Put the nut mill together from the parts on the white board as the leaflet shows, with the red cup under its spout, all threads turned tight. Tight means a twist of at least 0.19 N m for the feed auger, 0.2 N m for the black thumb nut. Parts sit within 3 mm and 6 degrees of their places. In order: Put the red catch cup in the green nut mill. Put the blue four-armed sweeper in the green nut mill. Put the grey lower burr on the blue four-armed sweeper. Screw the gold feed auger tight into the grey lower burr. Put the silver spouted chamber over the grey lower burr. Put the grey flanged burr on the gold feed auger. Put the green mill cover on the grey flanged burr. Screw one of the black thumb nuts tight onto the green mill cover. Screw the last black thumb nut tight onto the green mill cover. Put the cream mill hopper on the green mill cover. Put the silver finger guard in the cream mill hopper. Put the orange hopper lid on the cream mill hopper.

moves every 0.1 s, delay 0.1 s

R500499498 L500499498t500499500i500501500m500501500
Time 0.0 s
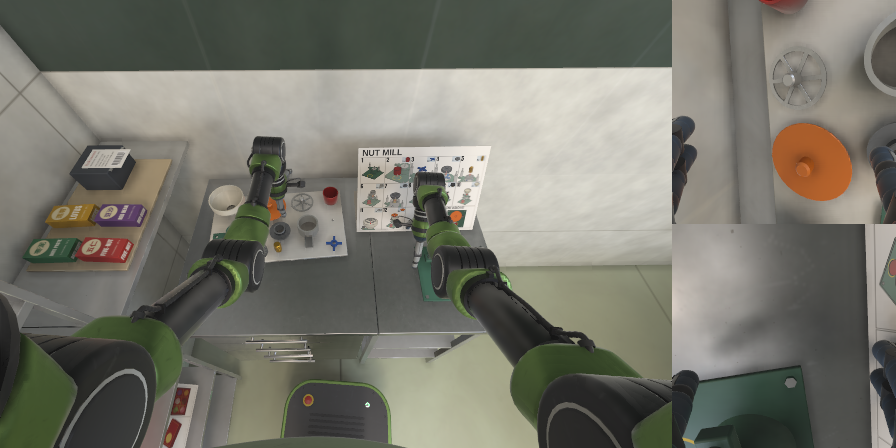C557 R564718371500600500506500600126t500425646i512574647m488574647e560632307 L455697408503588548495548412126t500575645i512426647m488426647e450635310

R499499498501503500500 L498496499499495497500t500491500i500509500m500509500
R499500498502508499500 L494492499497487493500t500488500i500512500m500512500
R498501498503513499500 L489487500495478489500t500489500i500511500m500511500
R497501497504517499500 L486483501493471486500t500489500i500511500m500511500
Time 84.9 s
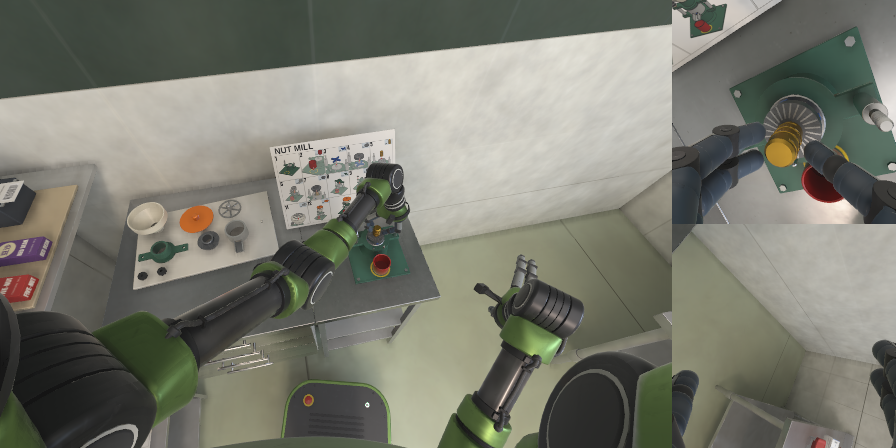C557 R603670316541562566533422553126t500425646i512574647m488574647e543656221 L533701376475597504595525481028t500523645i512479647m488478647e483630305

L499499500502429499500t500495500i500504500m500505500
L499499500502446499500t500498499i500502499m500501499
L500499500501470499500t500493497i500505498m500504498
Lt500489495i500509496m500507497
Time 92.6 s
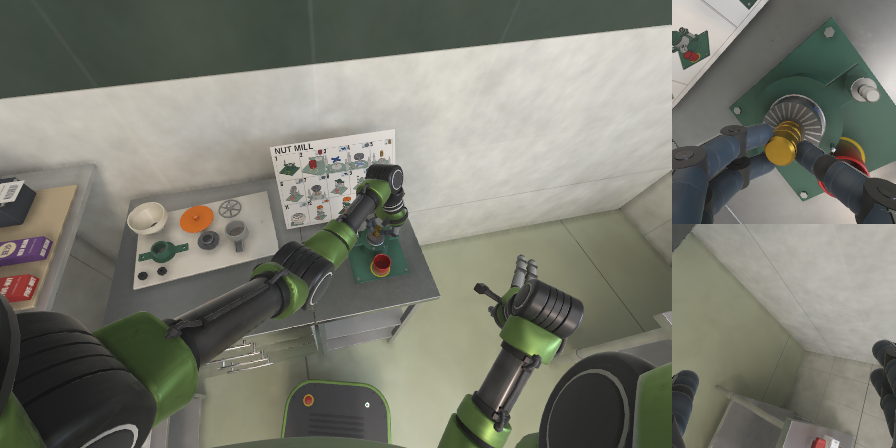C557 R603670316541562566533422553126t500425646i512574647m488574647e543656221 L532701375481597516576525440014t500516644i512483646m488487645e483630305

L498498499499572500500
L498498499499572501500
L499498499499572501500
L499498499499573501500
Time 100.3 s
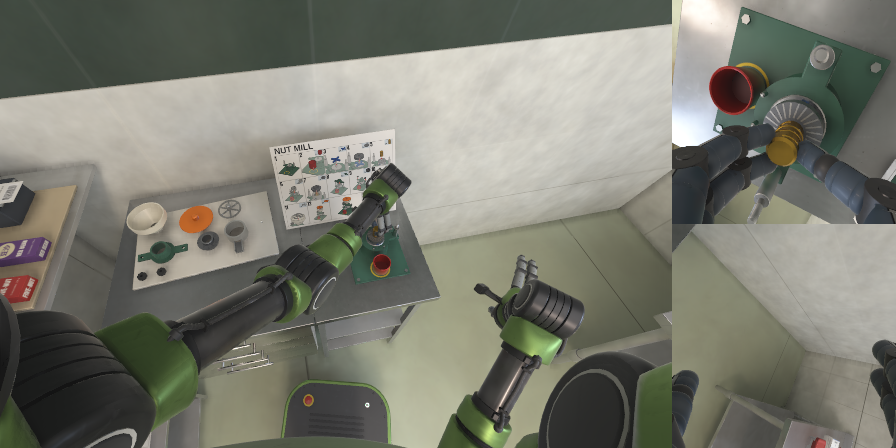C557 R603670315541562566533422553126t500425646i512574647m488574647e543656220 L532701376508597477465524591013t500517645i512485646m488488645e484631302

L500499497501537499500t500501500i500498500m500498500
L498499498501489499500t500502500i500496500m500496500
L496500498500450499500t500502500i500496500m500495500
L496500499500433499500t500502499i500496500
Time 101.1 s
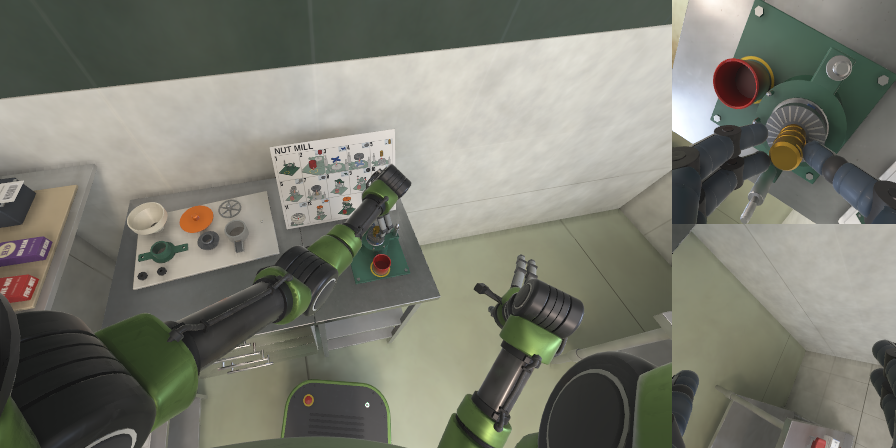C557 R603670316541562566533422553126t500425646i512574647m488574647e543656221 L532702376516597482436524573025t500523644i512479646m488483645e485631303

L498498497500428500500t500500501m500497501
L498499497500428500500i500499500
L498499497500429500500m500497501
L499499497499429500500t500501501i500498501m500497501
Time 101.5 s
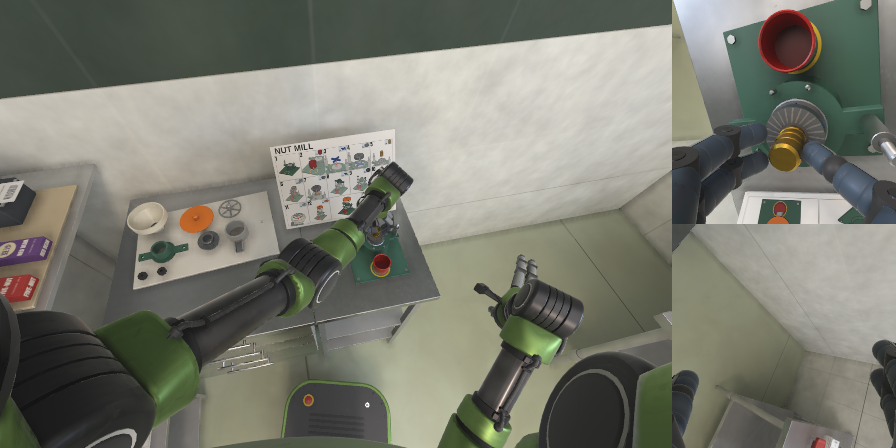C557 R603670316541562566533422553126t500425646i512574647m488574647e543656221 L532702375524597502403524495026t500523645i512479646m488481645e486628305

L500499497499429500500
L500499497499428500500t500501500
L500498498500428500500m500498500
L500498498500428500500
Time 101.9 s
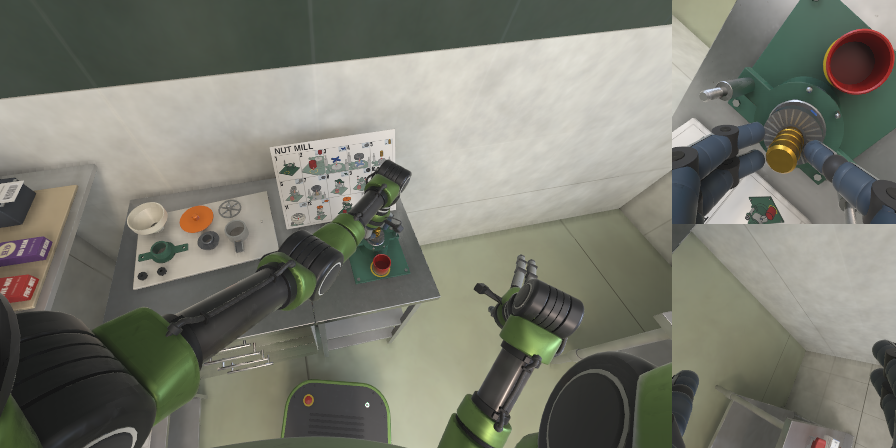C557 R603670316541562566533422553126t500425646i512574647m488574647e543656221 L532702375514597520442525422029t500524646i512477647m488478646e487625308

L500499498500428499500
L500499499500428499500
L500499499500428499500
L501499500500428499500
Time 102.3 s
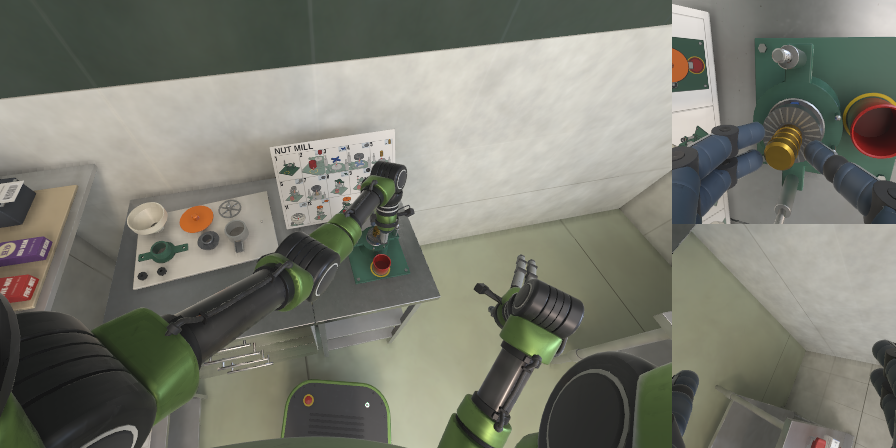C557 R603670316541562566533422553126t500425646i512574647m488574647e543656221 L533701375493597524525525406030t500524645i512477647m488477646e485627307

L500500500500428499500
L500499501500428498500t500499500i500502500m500501500
L500499500500429498500t500495500i500505500m500504500
L499499500501429499500i500505500
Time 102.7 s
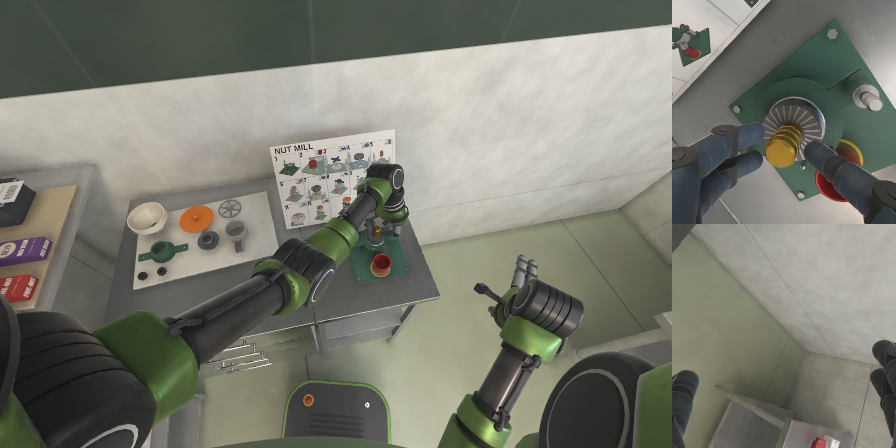C557 R603670316541562566533422553126t500425646i512574647m488574647e543656221 L533701376477597510589525461030t500524645i512477647m488477646e483630305

L499500501501429500500t500495500i500505500m500504500
L499501501501429499500t500495500i500505500m500504500
L499501501501446499500t500501500i500505500m500504500
L499500500501470499500t500501500i500506500m500504500
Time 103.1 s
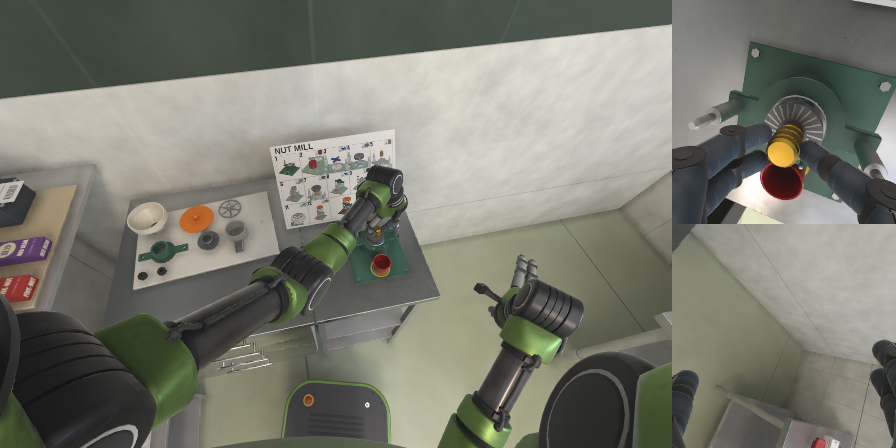C557 R603670316541562566533422553126t500425646i512574647m488574647e543656221 L533702376478597489586525544020t500519646i512483647m488481646e482632303

Li500500499m500504501
Lm500504500
Li500499499m500505500
Lm500506500
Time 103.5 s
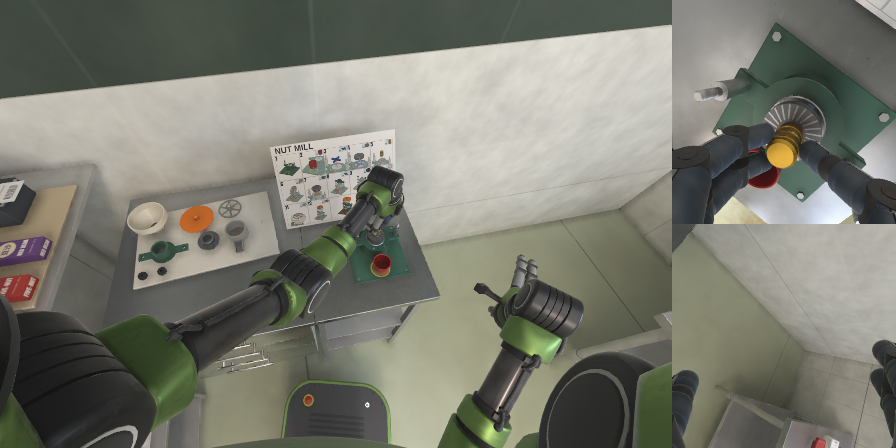C557 R603670316542562566533422553126t500425646i512574647m488574647e543656221 L533702376482597484572524565019t500520646i512484646m488486647e482633302

Lt500494498i500504499m500505498
Lt500486494i500510496m500510495
L500499499500513500500t500488496i500509497m500508496
L500499498500532500500t500487495i500510496m500509496
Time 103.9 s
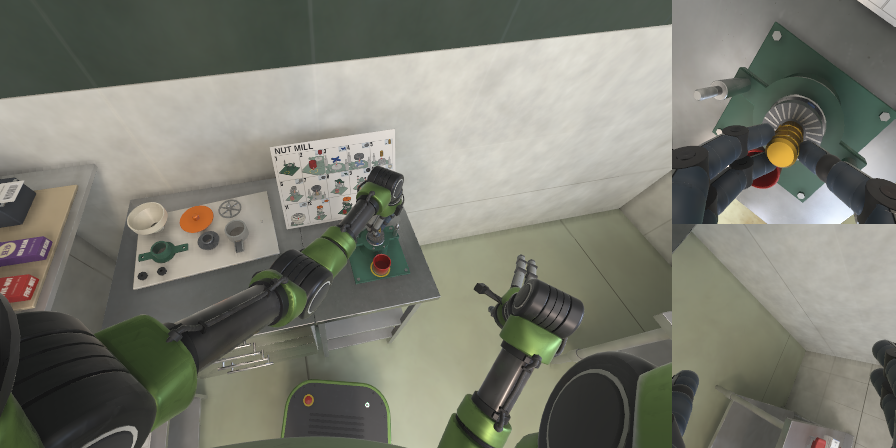C557 R603670316541562566533422553126t500425646i512574647m488574647e543656221 L533702376482597484573524564014t500518644i512485646m488489646e482633302

L500498497500547500500t500486494i500512495m500511495
L500498497500553500500t500485494i500513495
L500498497500555500500
L500498497500555500500i500514495m500512495
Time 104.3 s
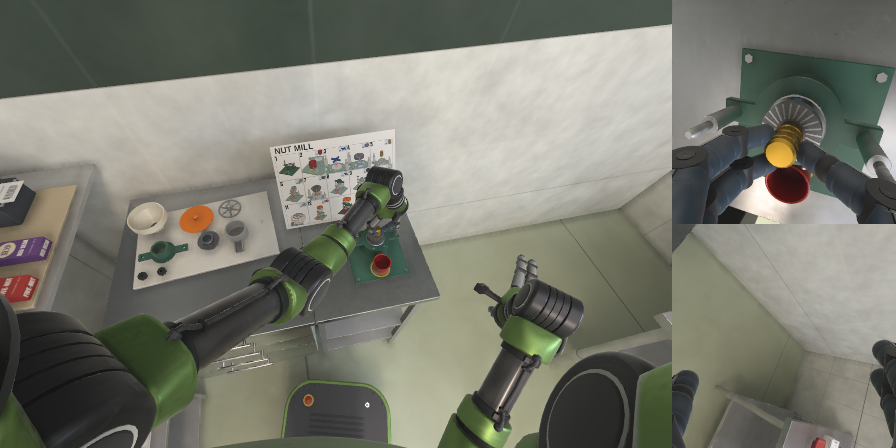C557 R603670316541562566533422553126t500425646i512574647m488574647e543656221 L533702375476597496596525516013t500517644i512485646m488489646e482633302

L499498497500555500500t500483493i500516494m500514494
L499498497499555500500t500481491i500518492m500515493
L499498497499555500500t500480491i500519492m500517493
L499498498499555500500
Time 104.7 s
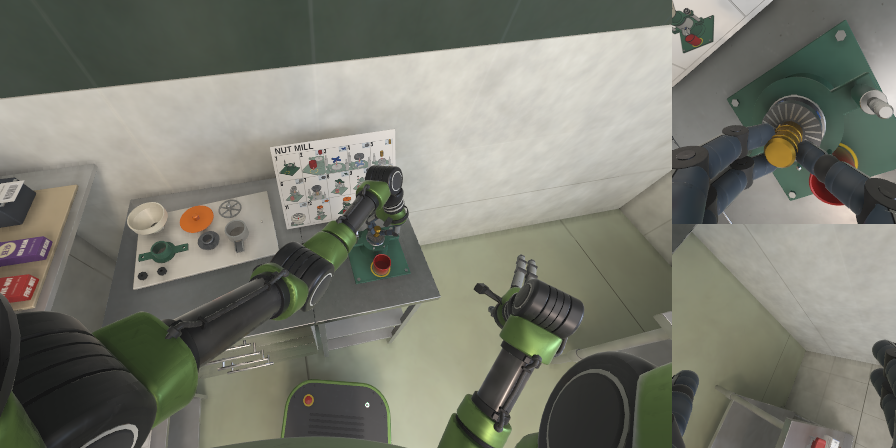C557 R603670316542562566533422553126t500425646i512574647m488574647e543656221 L533702375479597513584525452012t500516644i512485646m488489646e483631304

L499498498499555500500i500520492
L499498498499555500500m500517492
L499498498500555500500
L499498498500555500500
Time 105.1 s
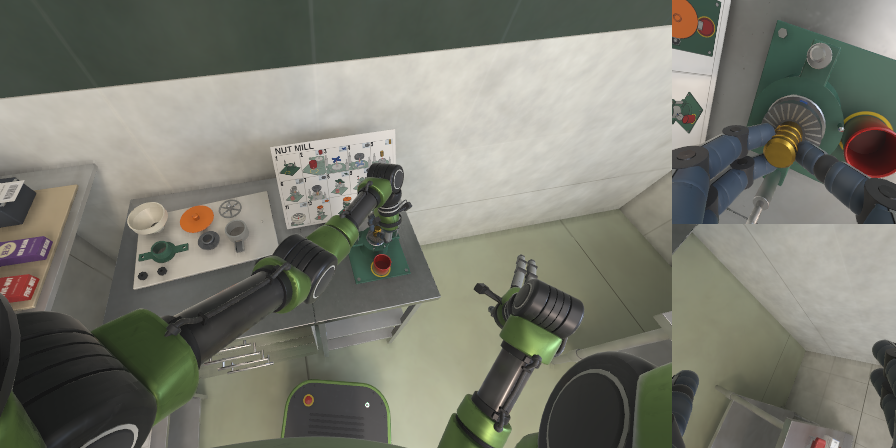C557 R603670316542562566533422553126t500425646i512574647m488574647e544656221 L532702375491597523535524410012t500516644i512485646m488489646e485628307

L500498498500555501500
L500498498500555501500
L500498498500555501500
L500498498500555501500
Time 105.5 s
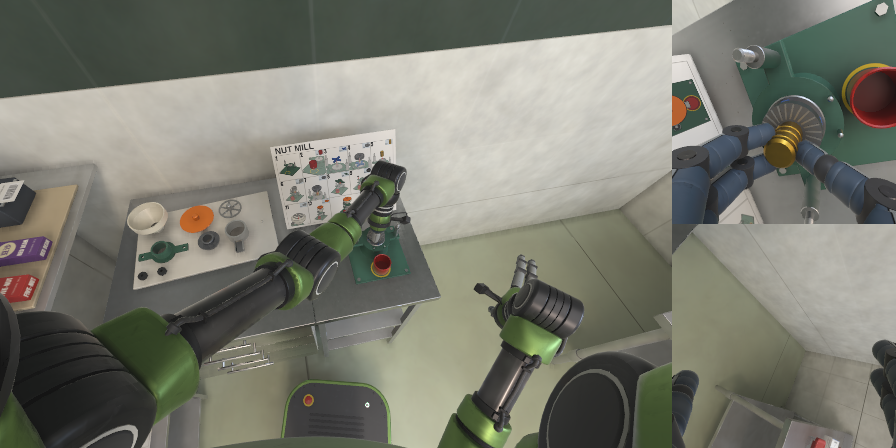C557 R603670316542562566533422553126t500425646i512574647m488574647e544656221 L532702375508597523471525407012t500516644i512485646m488489646e486626307

L500498498500556501500
L500498498500556501500
L501498498500556501500
L501498498501556501500
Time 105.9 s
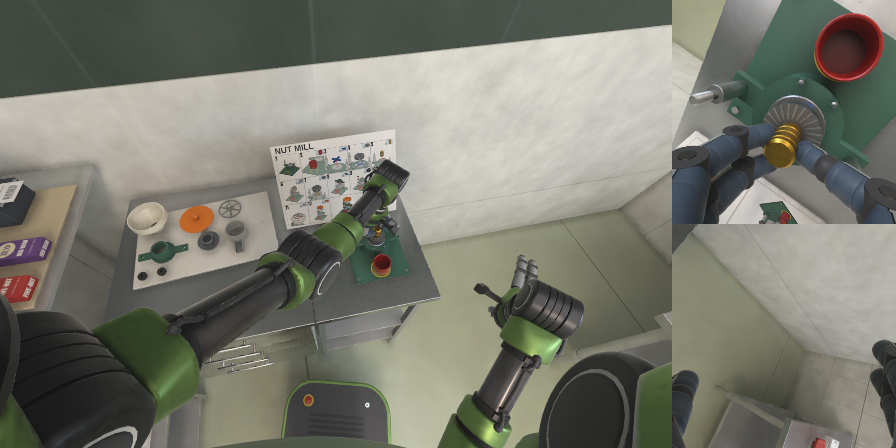C557 R603670315542562566533422553126t500425646i512574647m488574647e543656220 L531702375520597513420524446011t500516644i512484647m488491646e487625307

L501498497501556501500i500522490m500512494
L501498497501557501500
L501498496501556501500
L501498496501556501500
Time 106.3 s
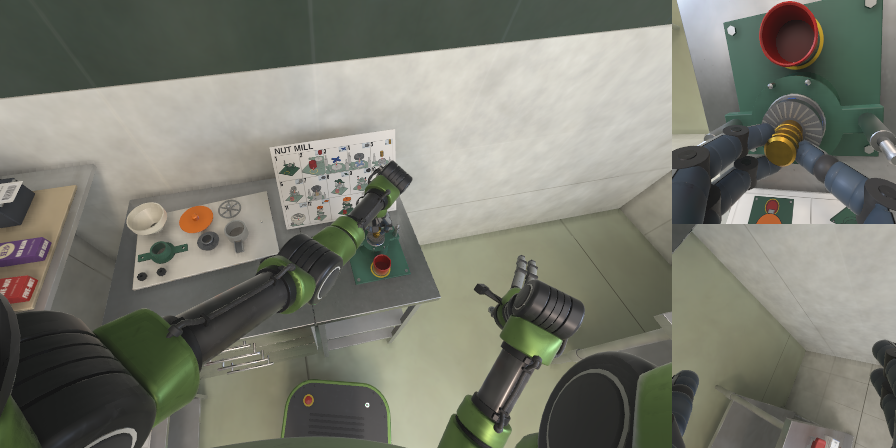C557 R603670315541562566533422553126t500425646i512574647m488574647e543656220 L532702376524597498403524509011t500516644i512485647m488492645e487626305

L501498496501556500500
L501498496500557500500t500479490i500519492m500513493
L500498496500557500500
L500498495501556500500
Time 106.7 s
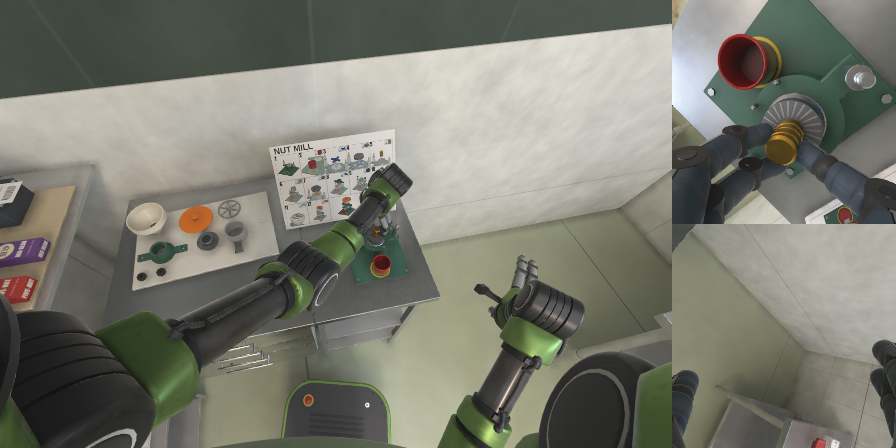C557 R603670315541562566533422553126t500425646i512574647m488574647e543656219 L532702376517597483430524568009t500516644i512484647m488497644e485629303

L499498495501556500500
L499498495501556500500t500480491m500505497
L499498495500556499500
L498498496500555499500
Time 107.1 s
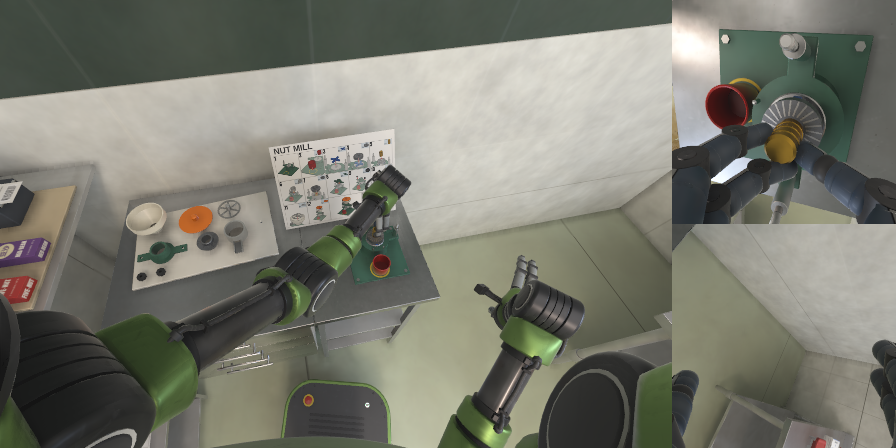C557 R603670315541562566533422553126t500425646i512574647m488574647e542656219 L532702376502597476489524596005t500515643i512483647m488504640e484631301

L498498496500542499500
L497498497501524499500m500497501
Lt500479490i500522490m500497501
hold
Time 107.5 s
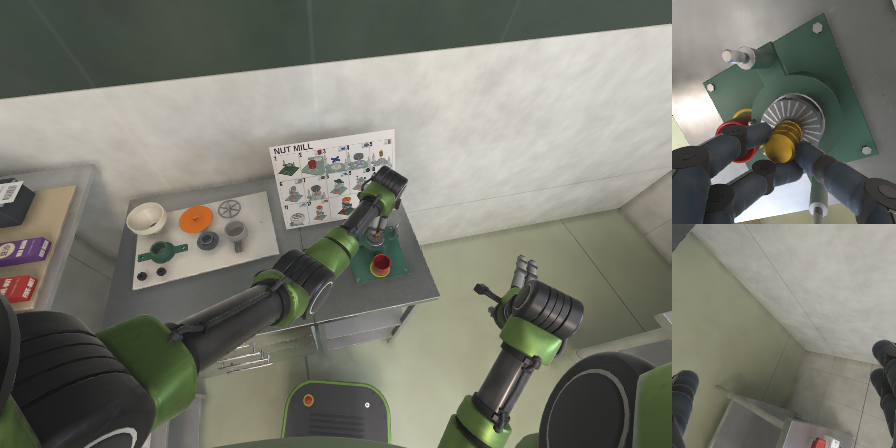C557 R603670315541562566533422553126t500425646i512574647m488574647e542656220 L533702376491597478532524592003t500515643i512483647m488507638e483633301

hold
L496499498500499500500t500481492i500521491m500497502
L496499497500498500500t500491497i500510497m500499501
Lt500501500i500500501m500499500
Lt500502500i500499500m500498500
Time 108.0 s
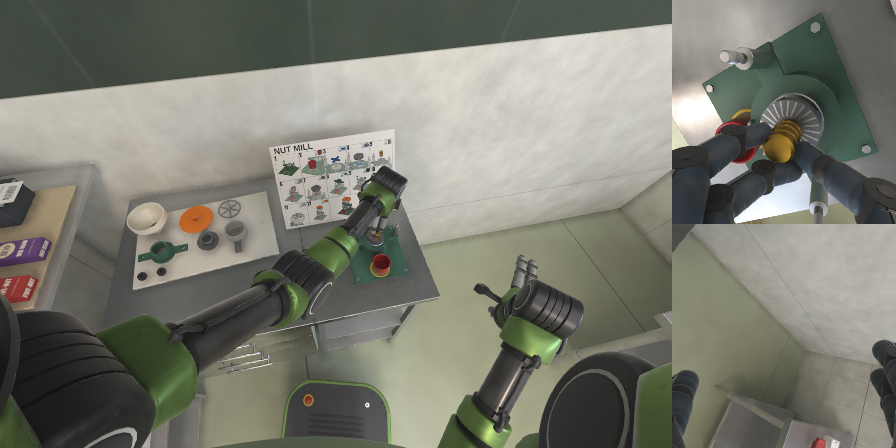C557 R603670315541562566533422553126t500425646i512574647m488574647e542656220 L533702376492597478532523592003t500515644i512482648m488507639e482633301

Lt500503499i500497499m500496500
Lt500503499i500496499m500494501
L496500499t500509500i500492499m500480505
Lt500512502i500494500m500466509
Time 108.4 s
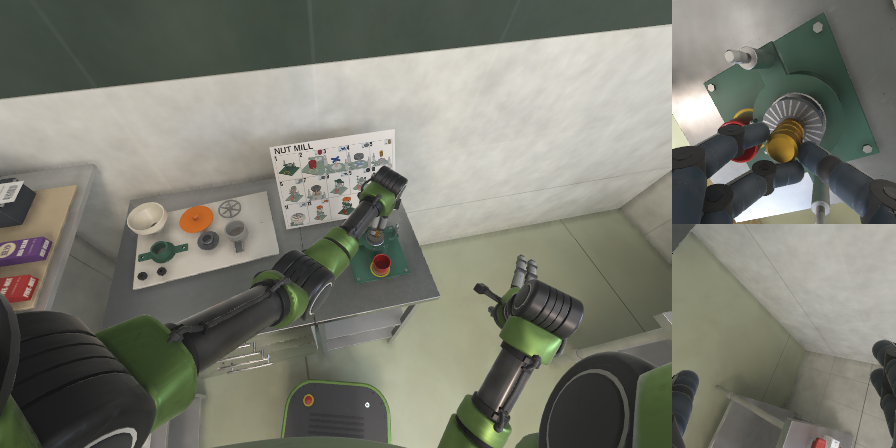C557 R603670316541562566533422553126t500425646i512574647m488574647e543656221 L533702376492597478532523592008t500519643i512480647m488508636e483633301

Lt500508502m500462510
L495501498t500501502i500499500m500460509
L497497498m500473505
L501492498m500497501
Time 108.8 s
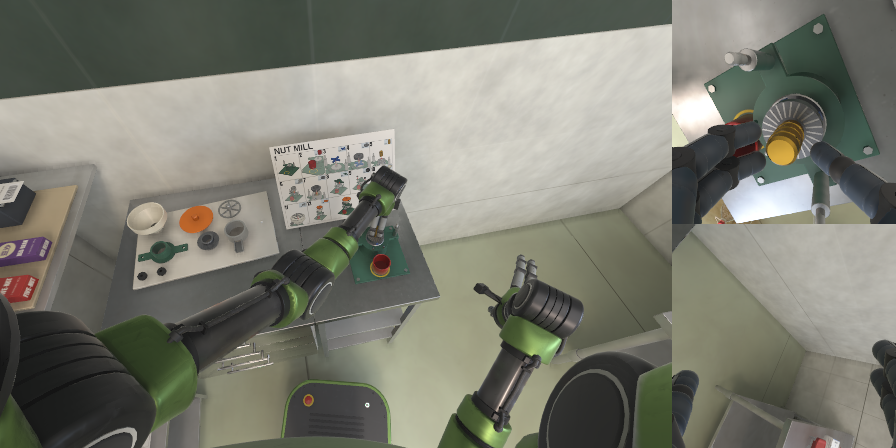C557 R603670316541562566533422553126t500425646i512574647m488574647e543656221 L532702376492597478532524592038t500528645i512474647m488474646e482633301

L502491498t500499500m500509500
L501491499501496500500
L498494499503476499500m500507500
L495497499506453499500
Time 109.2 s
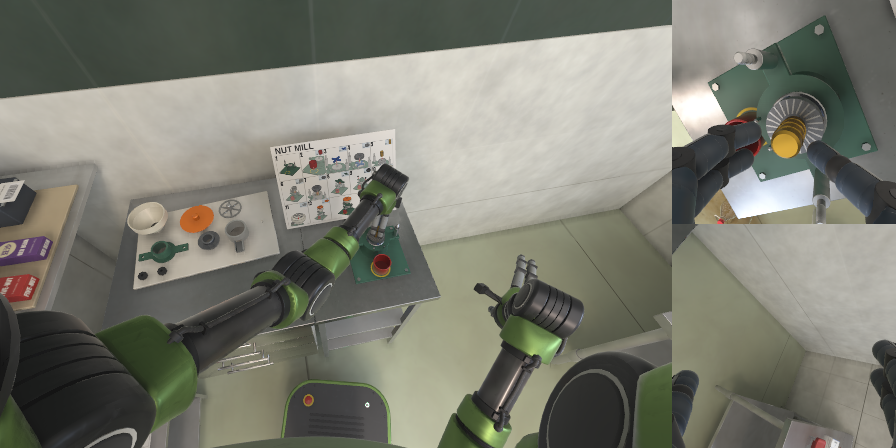C557 R603670316541562566533422553126t500425646i512574647m488574647e543656221 L533699376492597478531523592036t500526646i512475647m488472647e483633301

L494498499509438500500
L496498499510433502500
L498498498510431504500
L499498498509435505500
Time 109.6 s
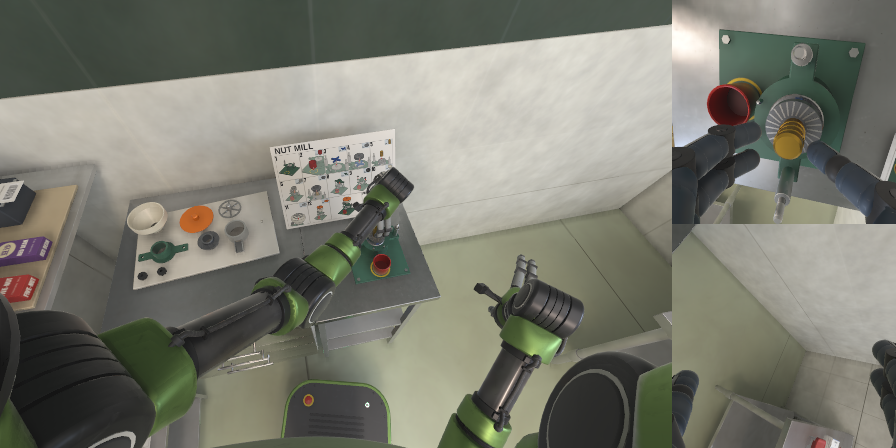C557 R603670316541562566533422553126t500425646i512574647m488574647e543656221 L532699376505599486467515593035t500526646i512475647m488475647e484635298

L499498499506454505500
hold
hold
hold
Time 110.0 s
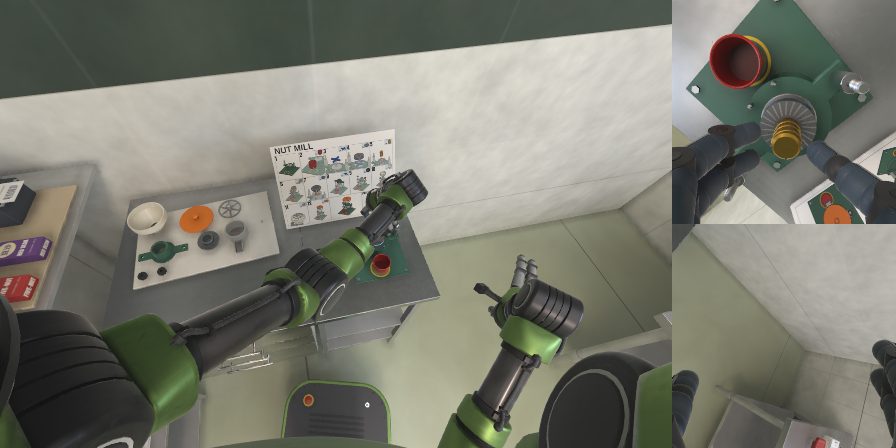C557 R603670316541562566533422553126t500425646i512574647m488574647e543656221 L532699376505600497419506558035t500526646i512475647m488475647e489630301

hold
L498503499t500499500i500502500m500501500
L499507500t500494499i500505499m500504499
L499508500t500496500m500504500
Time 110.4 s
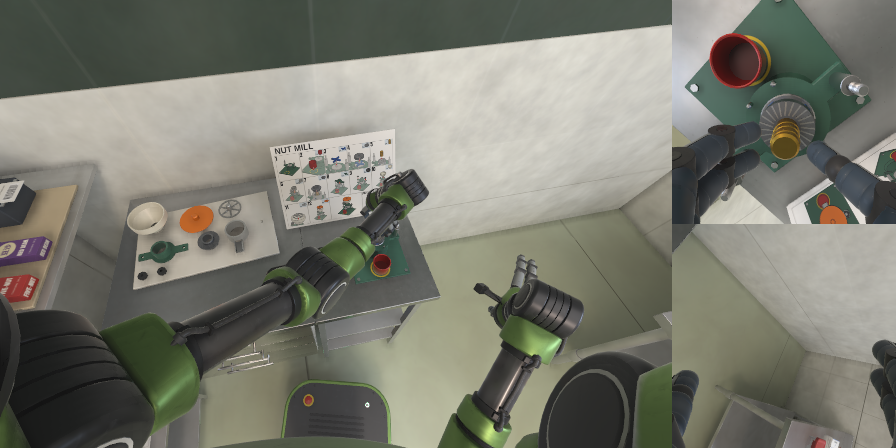C557 R603670316541562566533422553126t500425646i512574647m488574647e543656221 L532699376505600497419506558034t500526646i512475647m488475647e490629301

L499505500t500495500i500506500m500505500
L499502499t500495500i500505500m500505500
Lt500495500i500505500m500505500
Lt500495500i500505500m500505500
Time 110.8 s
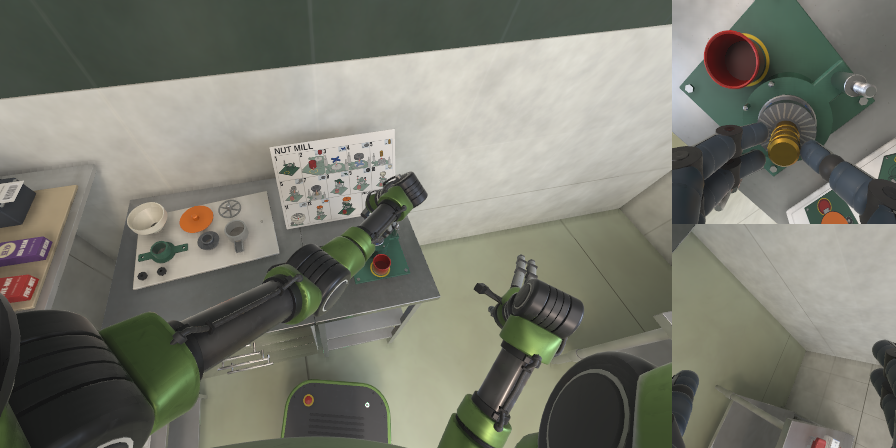C557 R603670316541562566533422553126t500425646i512574647m488574647e543656221 L532701376504600497419506558023t500520646i512481647m488480647e490628302

Lt500501500i500505500m500505500
Lt500501500i500505500m500505500
Li500501500m500505500
Lm500505500
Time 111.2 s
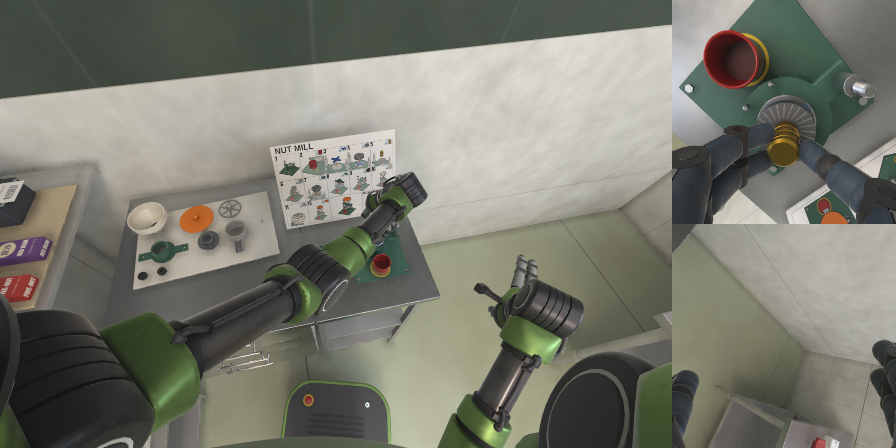C557 R603670316541562566533422553126t500425646i512574647m488574647e543656221 L532701376505600497419506558018t500520646i512485647m488485647e490628302

L498500499500502500500m500503500
L498500499500512500500t500489496i500508497m500507497
L498500499500524500500t500482492i500514494m500512494
L499499499500533500500t500484493i500513495m500511495
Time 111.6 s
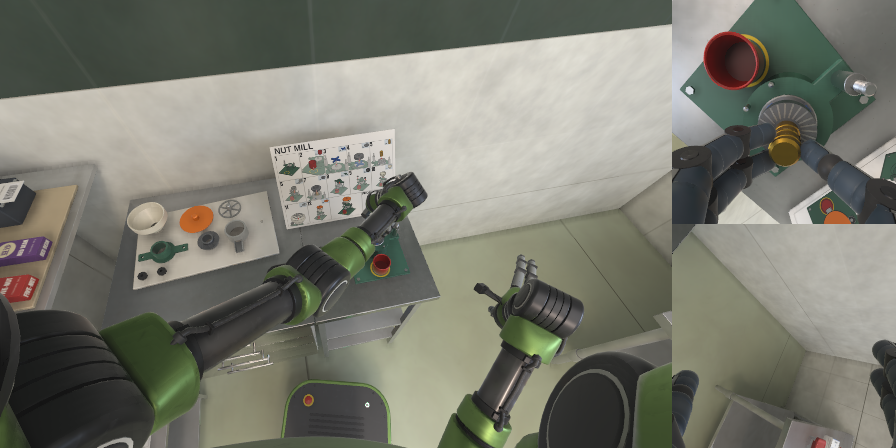C557 R603670316541562566533422553126t500425646i512574647m488574647e543656221 L532701376504600496421506561016t500520646i512486647m488488647e489629301

L499499499500536500500t500483493i500514495m500512495
L499498499500537500500t500482492i500516493m500513494
L499499499500535500500t500480491i500518492m500514493
L498499498501524500500t500478490i500521491m500514493
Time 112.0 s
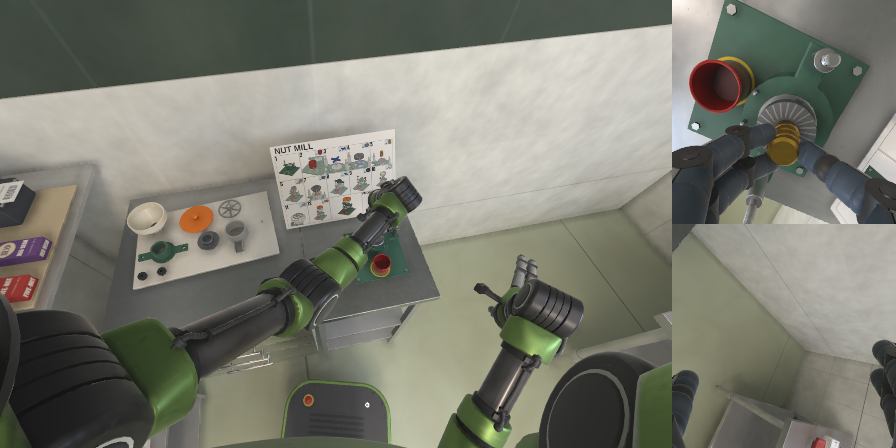C557 R603670316541562566533422553126t500425646i512574647m488574647e543656221 L532701376502600494453506588012t500517644i512486647m488491646e485635296

L497498498501512499500i500522490m500512494
Li500523490
hold
hold
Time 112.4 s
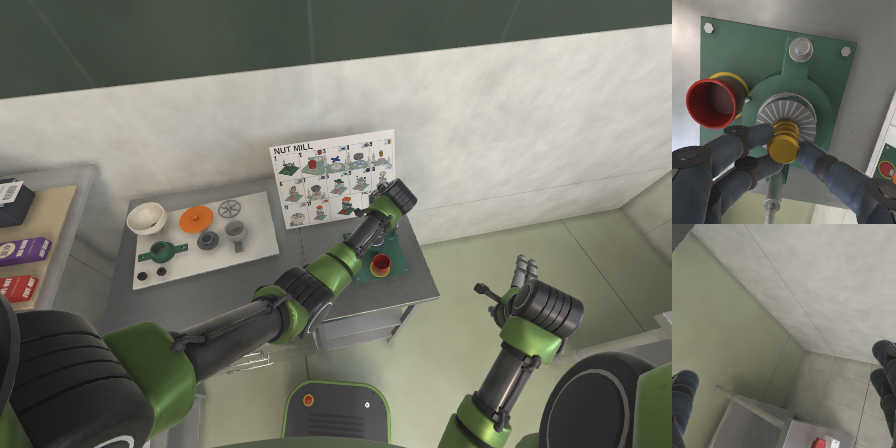C557 R603670316541562566533422553126t500425646i512574647m488574647e543656221 L532701376502600495472505596011t500516644i512485647m488493645e482638294

L497498498500497500500t500489496i500512496m500505498
L497498498500494500500t500501500i500501500m500501500
L497498498500492500500t500502500i500499500m500499500
L496499498500491500500t500502500i500497500m500497500
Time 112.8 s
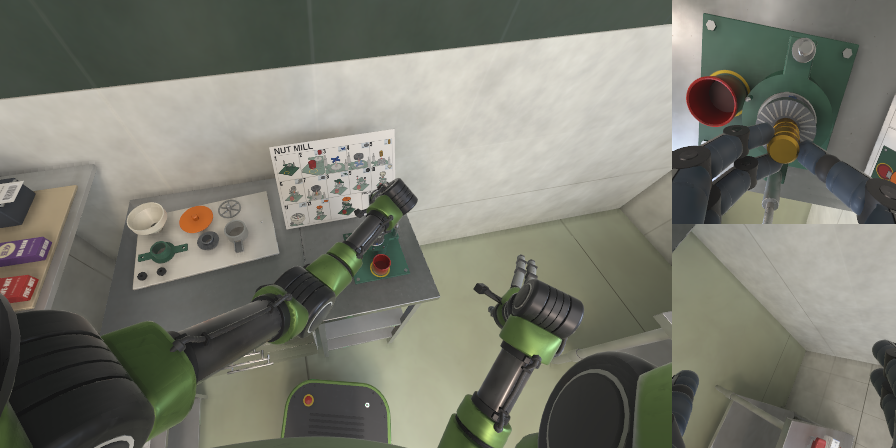C557 R603670316541562566533422553126t500425646i512574647m488574647e543656221 L532701376502600495468506595013t500518644i512484647m488492646e483638294

L496499498500490500500t500503500i500496500m500496500
L497499498500490500500t500508500i500491499m500487500
L497499498t500508501m500483500
Lt500505501i500495500m500483500
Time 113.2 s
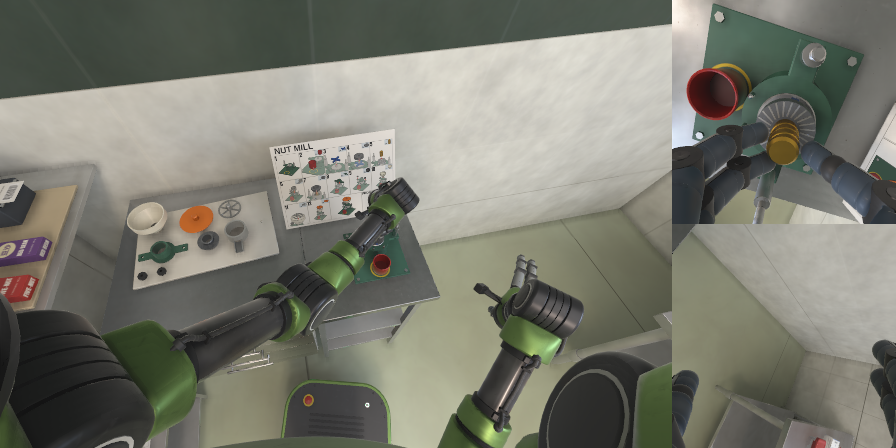C557 R603670316541562566533422553126t500425646i512574647m488574647e543656221 L532701376502600495458505590025t500523645i512478647m488484646e484637295

L499499499500499500500t500501501i500498500m500492501
Lm500499500
Lm500502501
Lm500502500
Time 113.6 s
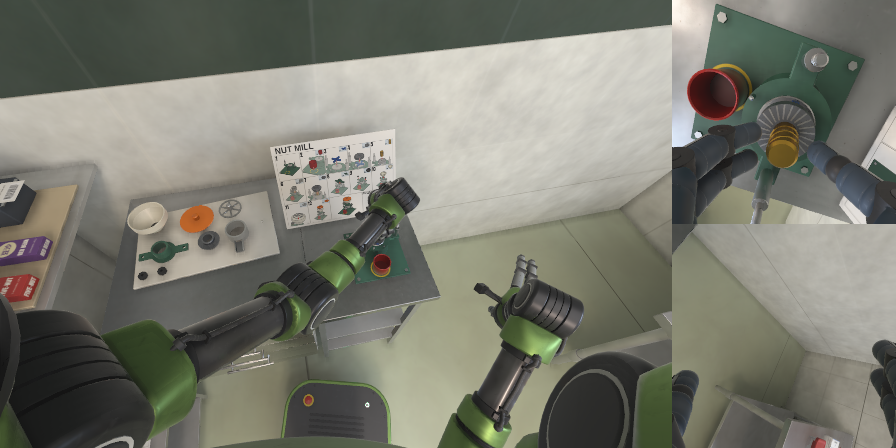C557 R603670316541562566533422553126t500425646i512574647m488574647e543656221 L532701376502600495456505590035t500526646i512475647m488474646e485636296

hold
L499496499
L499492499
L499487499
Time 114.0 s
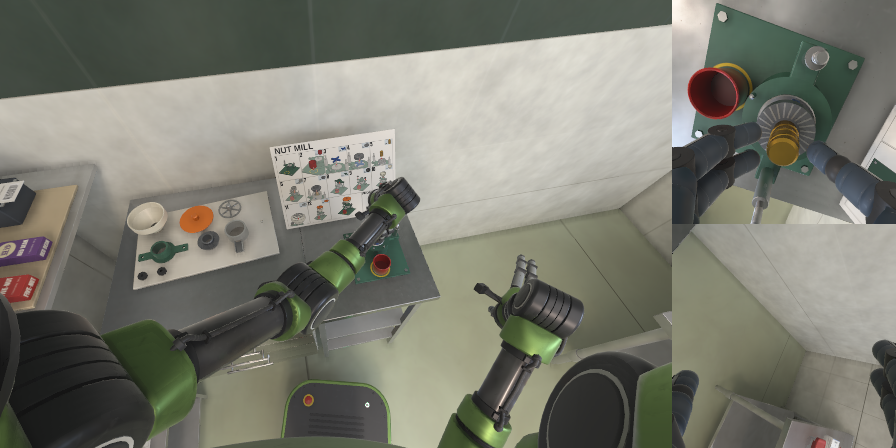C557 R603670316541562566533422553126t500425646i512574647m488574647e543656221 L532701376502600495456505590034t500526646i512475647m488475646e484636296

L499482498
L493479500t500508500i500492500m500492500
L481478503500499500500t500517500i500483500m500483500
L466480505500497500500t500524500i500476500m500476500
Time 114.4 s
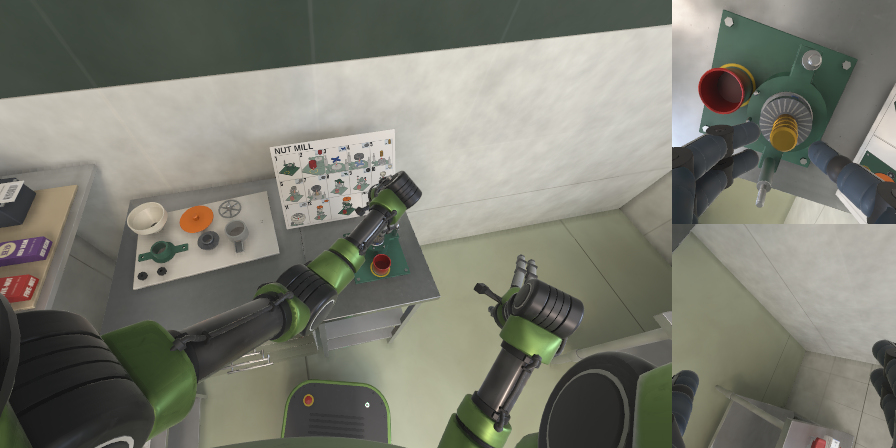C557 R603670316541562566533422553126t500425646i512574647m488574647e543656221 L531695377502600495456505590041t500529646i512472647m488472647e484637295

L452482507500497501500t500520500i500480500m500480500
L444487507500497501500
L438494506501497501500
L436501505501496501500
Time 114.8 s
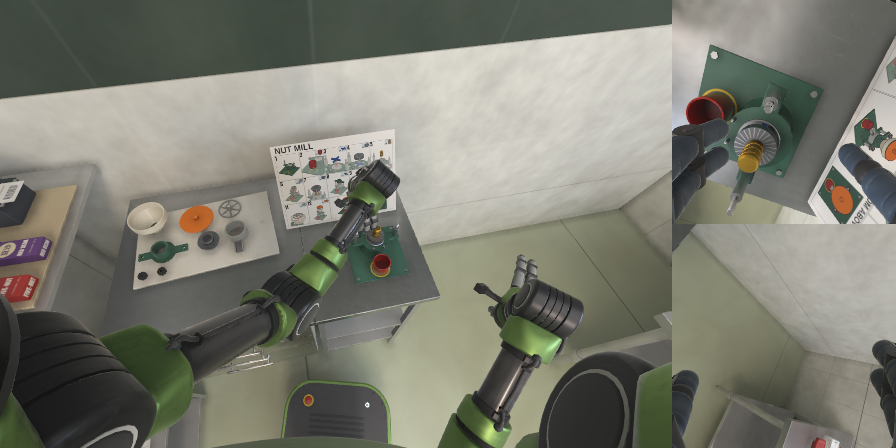C557 R603670316541562566533422553126t500425646i512574647m488574647e543656221 L514689379502600496453505588085t500551646i512450647m488450647e477641294

L435506504501496501500
L436509504501496501500
L436511504501496501500
L437512504
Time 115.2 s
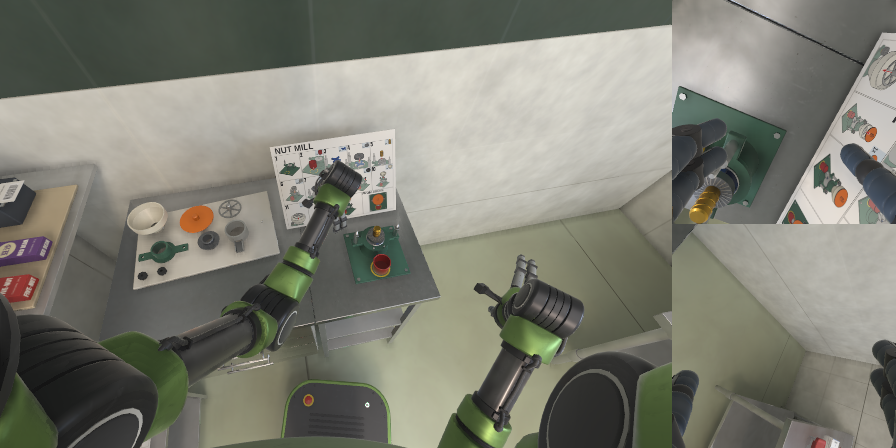C557 R603670316541562566533422553126t500425646i512574647m488574647e543656221 L492691381502600497449503586086t500552646i512449647m488449647e466647290

L437513504501497500500
L437513504501496500500
L437513504501496501500
L437513503501496501500
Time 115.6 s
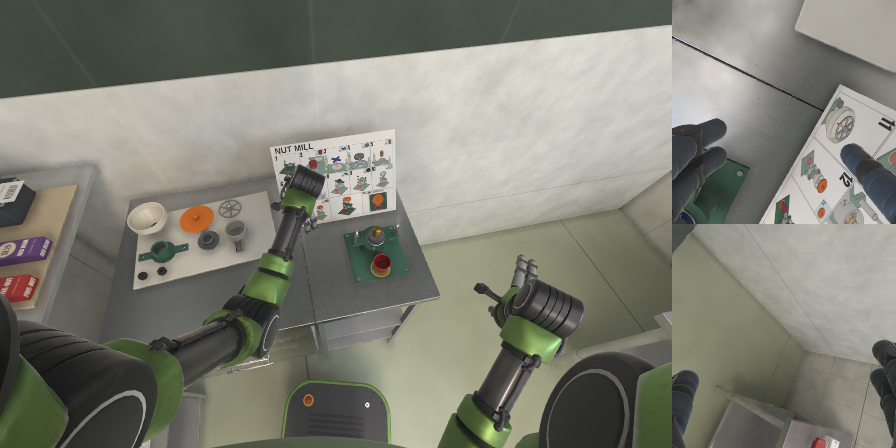C557 R603670316541562566533422553126t500425646i512574647m488574647e543656221 L469696382502600498445503583086t500552646i512449647m488449647e457650286

L437513503501496501500
L437513503501496501500
L437513504501497501500
L437513504501497501500
